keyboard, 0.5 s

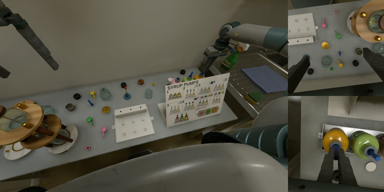R 447 498 582, 1 100 0, -98 1 -21, 10. L -354 209 248, 0 100 0, -97 0 -26, 128. Base. Head -15 55. Camera 1490, 0 82 57, 100 0 0

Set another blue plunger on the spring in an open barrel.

R> f14 x10 L> w1
